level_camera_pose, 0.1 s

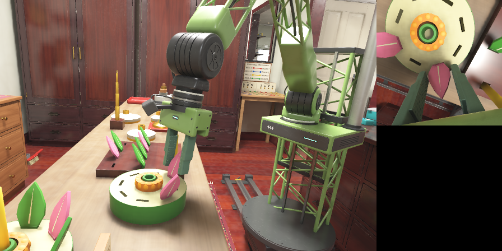R -14 224 478, -11 99 -10, -66 0 75, 41. Base. Camera 1077, 2 25 97, 100 -7 0
R497556370489599490434500575041 B500500500

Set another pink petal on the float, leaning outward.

R497553370
